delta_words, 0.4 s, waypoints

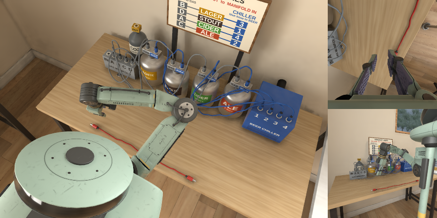R -280 1012 613, -4 95 30, -25 28 -93, 28. Base. Camera 1950, 1 85 52, 100 -1 0

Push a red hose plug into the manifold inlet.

R left 75 down 72 near 5 tipnear 17 cw 16 B500500500
